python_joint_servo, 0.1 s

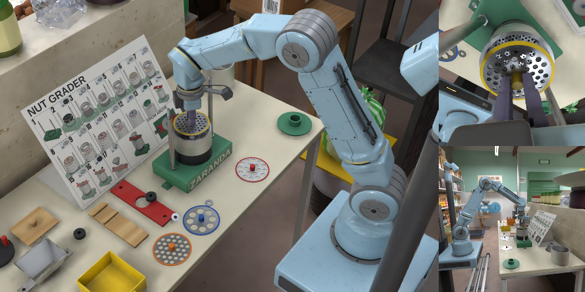R joints -19 26 -12 100 -11 64 -68, 549 85 168, 0 0 -100, 81 -58 0, 13. Torso joints 504. Base. Camera -159 844 1091, 45 -55 -70, -78 -63 0
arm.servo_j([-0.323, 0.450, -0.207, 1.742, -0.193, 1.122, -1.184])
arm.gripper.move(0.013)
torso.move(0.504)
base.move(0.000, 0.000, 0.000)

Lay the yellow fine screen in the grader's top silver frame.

arm.servo_j([-0.323, 0.453, -0.207, 1.745, -0.190, 1.115, -1.183])
arm.gripper.move(0.000)
